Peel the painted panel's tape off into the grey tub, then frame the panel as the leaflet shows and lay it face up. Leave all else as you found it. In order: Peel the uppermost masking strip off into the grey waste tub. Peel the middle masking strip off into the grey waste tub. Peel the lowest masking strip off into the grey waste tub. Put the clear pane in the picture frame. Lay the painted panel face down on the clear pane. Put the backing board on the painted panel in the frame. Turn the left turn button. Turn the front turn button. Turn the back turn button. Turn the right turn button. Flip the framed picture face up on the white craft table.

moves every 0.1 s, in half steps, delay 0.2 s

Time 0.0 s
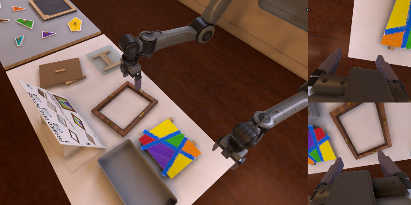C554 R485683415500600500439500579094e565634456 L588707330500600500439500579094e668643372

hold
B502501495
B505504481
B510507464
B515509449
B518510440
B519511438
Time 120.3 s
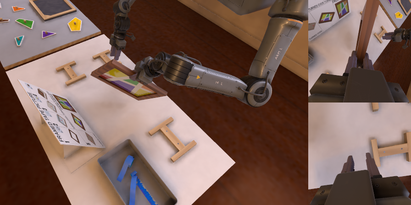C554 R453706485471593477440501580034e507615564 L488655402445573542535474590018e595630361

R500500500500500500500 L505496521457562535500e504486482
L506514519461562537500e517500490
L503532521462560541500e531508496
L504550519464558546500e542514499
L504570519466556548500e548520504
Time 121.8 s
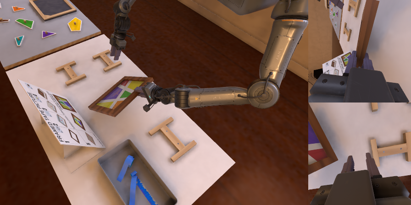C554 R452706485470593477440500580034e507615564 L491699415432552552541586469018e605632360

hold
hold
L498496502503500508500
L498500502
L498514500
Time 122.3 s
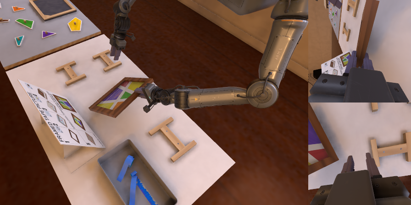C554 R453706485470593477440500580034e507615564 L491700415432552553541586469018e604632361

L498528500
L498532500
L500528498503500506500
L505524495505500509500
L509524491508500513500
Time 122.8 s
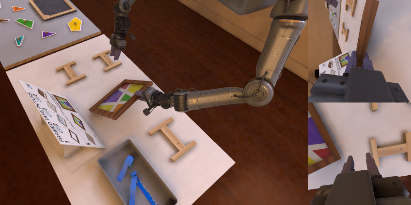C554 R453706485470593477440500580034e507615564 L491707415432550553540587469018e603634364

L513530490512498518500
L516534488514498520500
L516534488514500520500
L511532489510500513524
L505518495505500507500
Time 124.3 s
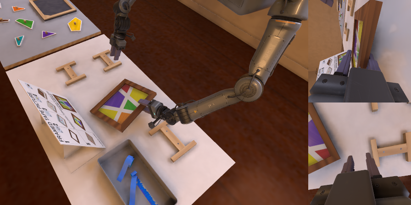C554 R452706485470593477440500580034e507615564 L496723411427538557530592477042e599639373

L509528491484500480500
L509524491486500482500
L509520493488500484500
L507514495490500487500
L505510495491500491500
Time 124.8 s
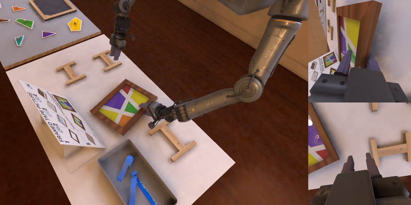C554 R452706485470593477440500580034e507615564 L498730409435556551545583466042e598637371

L505506495493500493500
L507506493495500493500
L511504489497500496500
L515502490
L513502494
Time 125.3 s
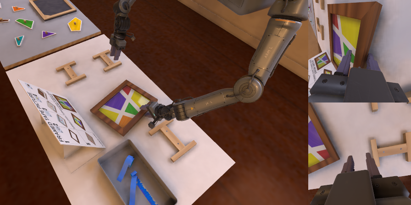C554 R452706485470593477440500580034e507615564 L500733407440566546552575460042e597636369

hold
hold
L500500500
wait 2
L502500500
hold
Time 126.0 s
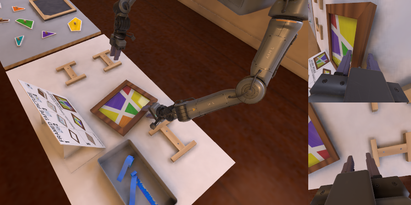C554 R452706485470593477440500580034e507615564 L502733406441567546553575459042e599636368

hold
hold
R500500500500500500506 L511476491
R500500500500500500512 L523452481500496498503
L534438458507482495500
R500500498500500500512 L536436444517464490510
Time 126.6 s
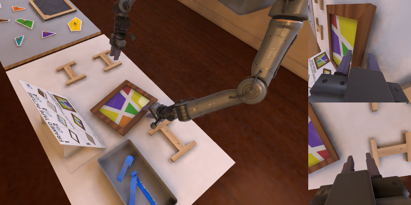C554 R452706485470593477440500580034e507615564 L503731406441567546553575459042e601635366

L531452435526446487500
R500500500500500500506 L523472432530434484512
L519482430533430482500
R500500502500500500506 L519482428533428482507
L521482428533428482500
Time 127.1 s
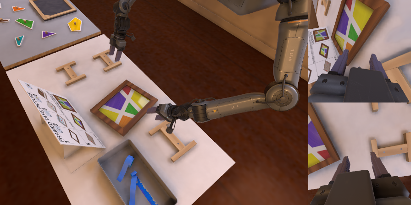C554 R452706485470593477440500580058e507615564 L511718390433567532570572496058e622631358

R500500500500500500506 L523484428533428482506
L523484430531428482500
R500498500500500500506 L525484431531428482507
L525484431533428480500
R500500500500500500506 L527484431533428480506
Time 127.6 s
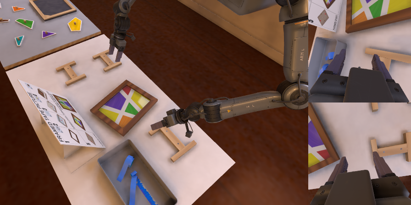C554 R452706485470593477440501580070e507615564 L517713370432573506559550563071e634631360

L527484433533428482500
R500500500500500500506 L527484435531430482506
L527484435531430482500
R498500500500500500506 L526484439531434482503
L522488452524448485500
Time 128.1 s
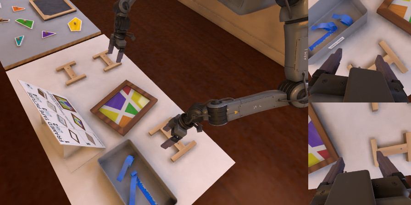C554 R453706485471593477440501580088e507615564 L525708352449585489508518598090e637632363

L514492470515464490500
L508498487509480495500
hold
hold
hold
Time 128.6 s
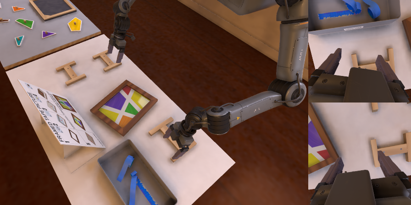C554 R452706485471593477440501580094e507615564 L530705341464592487466500594093e631636366

hold
L498500498
hold
hold
hold
hold
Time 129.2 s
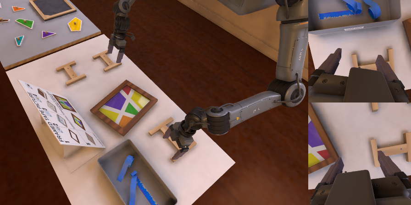C554 R452706485471593477440501580094e507615564 L530705340464593487466500594093e631636366

hold
hold
hold
hold
hold
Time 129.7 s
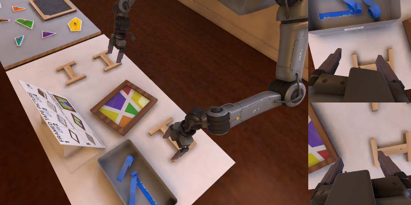C554 R452706485471593477440501580094e507615564 L530706340464593487467500594093e631636366

hold
hold
hold
hold
hold
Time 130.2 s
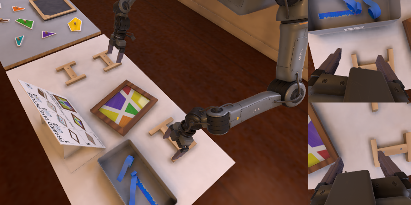C554 R452706485471593477440501580094e507615564 L530706340464593487467500594093e631636366

done
